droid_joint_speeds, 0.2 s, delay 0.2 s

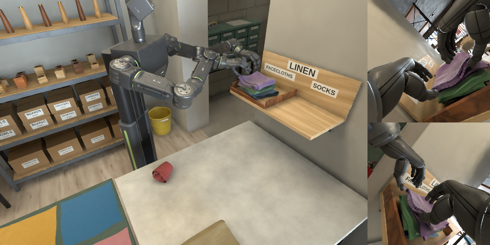R joints 71 -1 -77 96 2 -80 74, 550 180 417, 55 22 -81, 78 21 59, 31, tips 13 18 105, 18 61 105, 3 61 105, -11 61 102, -23 63 92. L joints 30 57 -17 112 65 -41 1, 585 252 417, 53 -29 -80, -70 39 -60, 29, tips 13 -18 105, 18 -60 106, 3 -60 105, -11 -61 102, -23 -62 92. Torso joints 831. Base. Camera 759 -935 907, -38 72 -58, 90 42 -8

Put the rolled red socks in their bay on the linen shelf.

[0.47, 0.07, -0.28, 0.04, 0.39, -0.04, 0.35, 0.62, 0.000, 0.000, 0.000, 0.000, 0.000, 0.000, 0.000, 0.000, 0.000, 0.000, 0.000, 0.000, 0.000, 0.000, 0.000, 0.13, 0.02, 0.01, 0.03, 0.03, -0.12, 0.06, 0.64, 0.000, 0.000, 0.000, 0.000, 0.000, 0.000, 0.000, 0.000, 0.000, 0.000, 0.000, 0.000, 0.000, 0.000, 0.000, -0.002, 0.000, 0.000, 0.00]
